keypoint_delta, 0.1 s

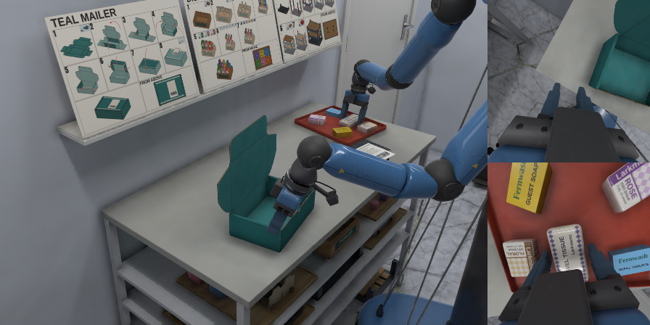R 468 819 1888, -14 98 -15, -71 0 71, 74. L 81 685 945, -33 94 12, 34 0 94, 34. Base. Camera 840, 0 48 88, 100 0 0

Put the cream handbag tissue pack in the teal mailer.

R500500500472499528528499472 L500500500
